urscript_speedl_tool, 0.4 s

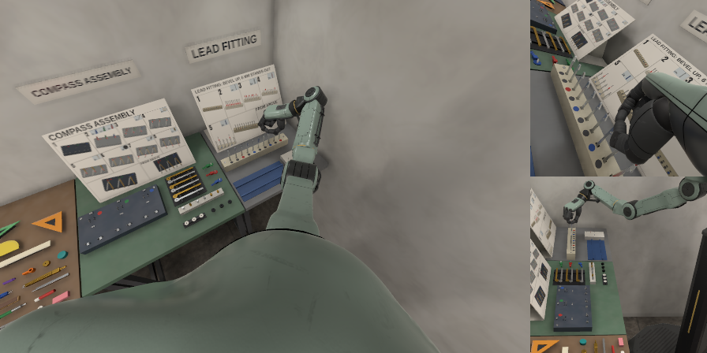R 15 623 669, -23 97 5, -92 -24 30, 0, tips 22 49 127, 26 62 128, 8 53 82, -13 50 73. Base. Head 14 56. Camera 1532, 0 83 56, 100 0 0

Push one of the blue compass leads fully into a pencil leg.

speedl(in_tool([0.000, 0.000, 0.000, 0.00, 0.00, 0.00]), a=5)
rq_move(254)
set_thumb([0.002, 0.006, -0.003])
set_index([0.002, -0.006, -0.005])
set_middle([0.000, 0.000, 0.003])
set_ring([0.000, 0.000, 0.000])
set_base([0.000, 0.000, 0.000])
set_head([0.00, 0.00])
